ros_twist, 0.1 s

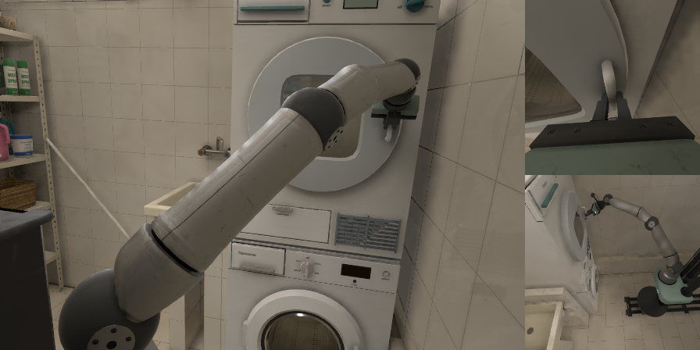R 719 -419 1299, 84 -10 -53, -11 -99 0, 14. Base. Camera -274 -251 1346, 96 19 -22, 21 -98 4

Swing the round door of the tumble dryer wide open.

twist: {linear: {x: -0.110, y: 0.019, z: 0.005}, angular: {x: -0.01, y: 0.01, z: -0.23}}
gripper: {position: 0.000}
cmd_vel: {linear: {x: 0.000, y: 0.000}, angular: {z: 0.00}}
